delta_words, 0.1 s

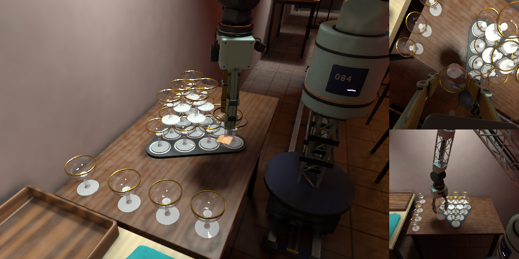R 102 425 698, -1 100 -2, -3 2 100, 85. Base. Camera 647, 0 57 82, 100 0 0

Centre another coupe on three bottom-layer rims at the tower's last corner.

R right 8 up 15 away 53 tipaway 1 cw 7 close 9 B500500500
